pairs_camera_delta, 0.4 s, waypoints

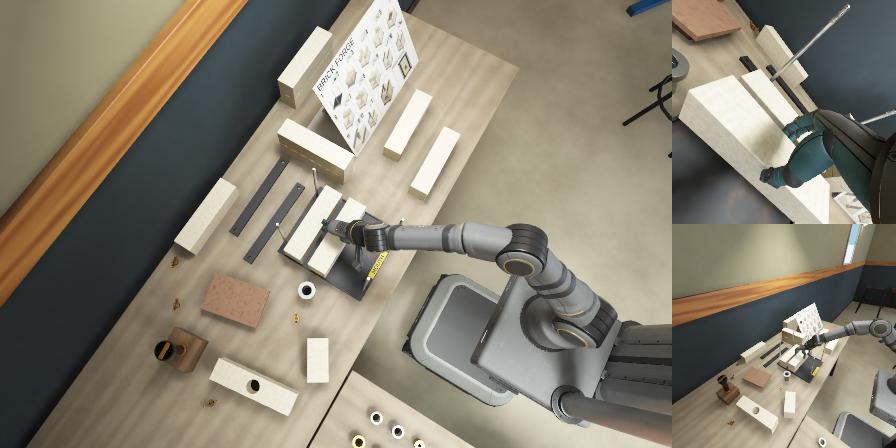R 6 33 1187, 3 23 97, -86 -50 14, 51, tips 13 10 105, 18 74 106, 4 74 105. Base. Camera 1243, 0 -27 -96

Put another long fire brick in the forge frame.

position x=+1 y=+4 z=+11 rotation rx=+0.0 ry=-0.2 rz=+0.0 grip=-15 thumb thumb_x=+2 thumb_y=+27 thumb_z=-6 index index_x=-1 index_y=-15 index_z=-1 middle middle_x=+0 middle_y=-11 middle_z=-1
